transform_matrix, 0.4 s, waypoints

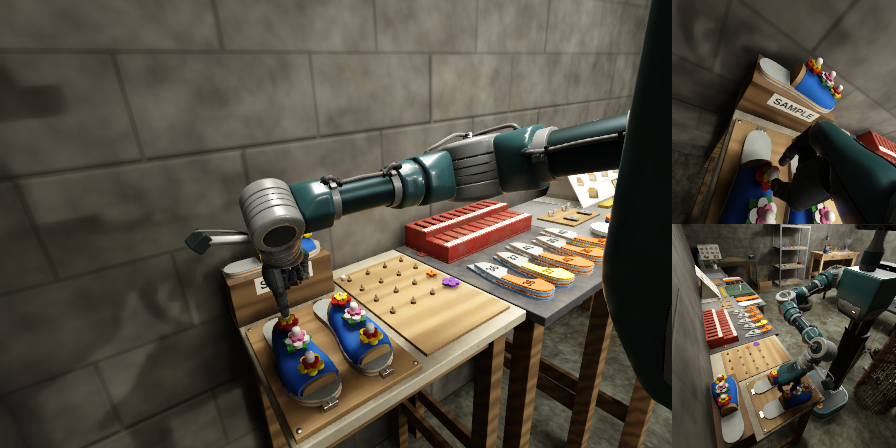R 522 198 119, 0 0 -100, 96 -27 0, 8, tips 14 30 124, 15 64 126, 7 44 65, -10 42 58, -22 41 52. Base. Camera 39 289 419, 87 -38 -32, -42 -90 -10
matrix: 0.272 0.962 -0.002 0.522 0.962 -0.272 -0.003 0.198 -0.003 -0.001 -1.000 0.119; gripper: 0.008; thumb: 0.014 0.030 0.124; index: 0.015 0.064 0.126; middle: 0.007 0.044 0.065; ring: -0.010 0.042 0.058; little: -0.022 0.041 0.052
base: 0.000 0.000 0.000

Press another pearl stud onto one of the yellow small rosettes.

matrix: 0.272 0.962 -0.001 0.523 0.962 -0.272 -0.002 0.199 -0.002 -0.001 -1.000 0.124; gripper: 0.000; thumb: 0.015 0.039 0.125; index: 0.016 0.054 0.126; middle: 0.007 0.044 0.075; ring: -0.010 0.040 0.066; little: -0.021 0.039 0.060
